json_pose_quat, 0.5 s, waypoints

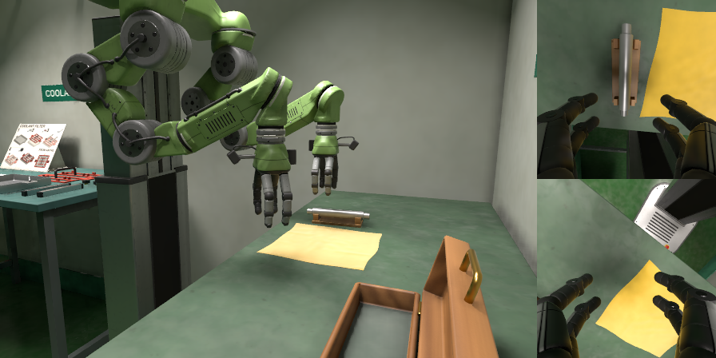R 321 -168 106, 0 0 -100, -53 85 0, 83, tips 18 -53 147, 18 46 147, -18 46 147, -18 -46 147. L 376 161 106, 0 0 -100, 0 -100 0, 84, tips 18 54 147, 18 -47 147, -18 -47 147, -18 47 147. Base. Camera 566 -895 311, -32 93 -17, 95 33 0
{"right": {"position": [0.321, -0.168, 0.106], "rotation": [0.001, -0.277, 0.961, 0.000], "gripper": 0.083, "thumb": [0.018, -0.053, 0.147], "index": [0.018, 0.046, 0.147], "middle": [-0.018, 0.046, 0.147], "ring": [-0.018, -0.046, 0.147]}, "left": {"position": [0.376, 0.161, 0.106], "rotation": [0.000, 1.000, 0.000, 0.000], "gripper": 0.084, "thumb": [0.018, 0.054, 0.147], "index": [0.018, -0.047, 0.147], "middle": [-0.018, -0.047, 0.147], "ring": [-0.018, 0.047, 0.147]}, "base": [0.000, 0.000, 0.000]}

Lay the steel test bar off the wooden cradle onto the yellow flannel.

{"right": {"position": [0.304, -0.162, 0.092], "rotation": [0.001, -0.463, 0.887, 0.000], "gripper": 0.047, "thumb": [0.018, -0.036, 0.147], "index": [0.018, 0.025, 0.147], "middle": [-0.018, 0.025, 0.147], "ring": [-0.018, -0.025, 0.147]}, "left": {"position": [0.389, 0.164, 0.096], "rotation": [0.000, 1.000, -0.004, 0.000], "gripper": 0.055, "thumb": [0.018, 0.037, 0.147], "index": [0.018, -0.032, 0.147], "middle": [-0.018, -0.032, 0.147], "ring": [-0.018, 0.032, 0.147]}}
